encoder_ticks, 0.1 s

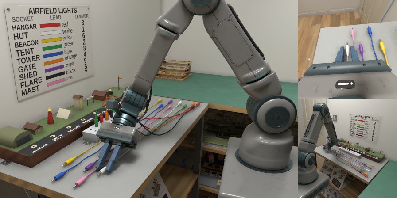R joints -15 29 -4 126 87 51 32, 469 255 15, 7 79 -61, 100 -10 0, 20. Torso joints 390. Base. Camera 138 847 426, 31 -90 -31, -94 -33 0
1874,2382,1997,3480,3041,2633,2412,20,390,0,0,2048

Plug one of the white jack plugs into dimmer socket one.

1873,2382,1997,3480,3040,2630,2413,21,390,0,0,2048
